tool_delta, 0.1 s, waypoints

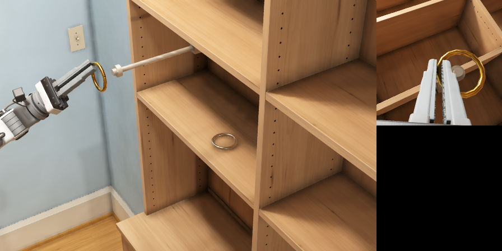R -251 724 1272, 81 -58 11, 45 49 -74, 7. Camera 2495, -1 58 82, 100 2 0

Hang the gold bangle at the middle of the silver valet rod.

R504499503500502501494
